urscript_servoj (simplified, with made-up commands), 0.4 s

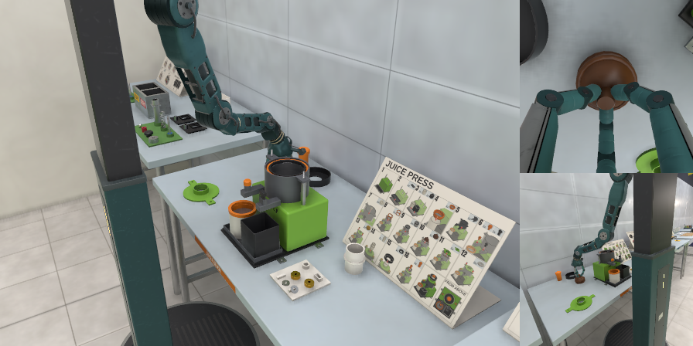R joints -27 15 59 -23 -38 -144, 473 170 65, 0 1 -100, -100 -9 0, 16, tips 0 -16 151, 13 8 151, -15 8 152. Torso joints 811. Base. Camera -227 -1144 860, 38 80 -46, 90 -44 -2
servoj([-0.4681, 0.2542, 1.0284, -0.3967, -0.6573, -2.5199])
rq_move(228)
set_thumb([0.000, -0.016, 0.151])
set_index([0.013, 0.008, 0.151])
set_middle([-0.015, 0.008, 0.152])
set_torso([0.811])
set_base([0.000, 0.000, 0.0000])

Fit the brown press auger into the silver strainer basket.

servoj([-0.4627, 0.2301, 1.1321, -0.3607, -0.7305, -2.5669])
rq_move(254)
set_thumb([0.000, 0.002, 0.141])
set_index([-0.008, -0.004, 0.137])
set_middle([0.008, -0.006, 0.136])
set_base([0.000, 0.000, -0.0004])
